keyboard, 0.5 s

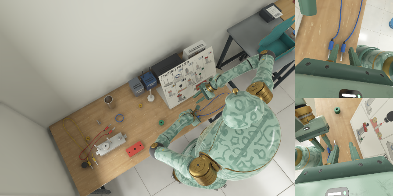R 253 1519 608, -63 71 -31, -44 1 90, 32. L 261 1594 508, 46 83 30, 55 0 -83, 32. Base. Camera 1624, -5 92 38, 100 5 0

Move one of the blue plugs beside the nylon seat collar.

L> f12
